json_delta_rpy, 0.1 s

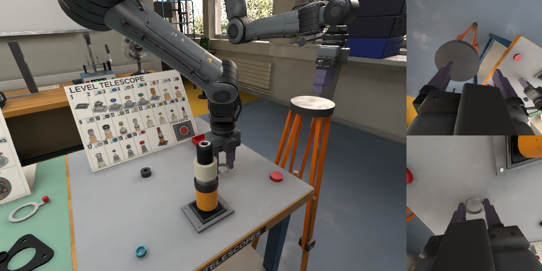R 340 -157 879, 0 0 -100, -35 -94 0, 44. L 487 184 1078, 0 0 -100, 0 -100 0, 94. Base. Camera 654 -563 1272, -61 63 -48, 74 68 -4

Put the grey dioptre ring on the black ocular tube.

{"right": {"position": {"x": 0.0, "y": 0.2, "z": 21.2}, "rotation": {"roll": 0.1, "pitch": 0.0, "yaw": 0.9}, "grip": 0.43}}
